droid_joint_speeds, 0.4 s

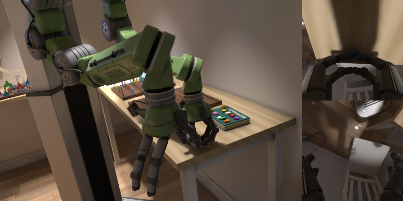R joints 27 -31 87 49 131 133 31, 415 -368 119, 0 0 -100, 29 96 0, 126, tips 19 -94 133, 18 94 134, -18 95 134, -18 -94 134. L joints -38 -15 61 44 32 -102 -67, 421 -74 0, 7 -7 -99, 73 68 0, 11, tips 18 14 131, 18 -13 131, -18 -5 131, -18 6 130. Torso joints 732. Base. Camera 593 -839 454, -36 87 -34, 93 33 -16

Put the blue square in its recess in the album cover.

[0.00, 0.00, 0.00, 0.00, 0.00, 0.00, 0.00, 0.00, 0.000, 0.000, 0.000, 0.000, 0.000, 0.000, 0.000, 0.000, 0.000, 0.000, 0.000, 0.000, 0.32, -0.33, 0.33, 0.24, 0.21, -0.35, -0.20, 1.00, 0.000, -0.005, -0.002, 0.000, 0.006, -0.004, 0.000, 0.006, -0.003, 0.000, -0.006, -0.004, 0.000, 0.000, 0.000, 0.000]
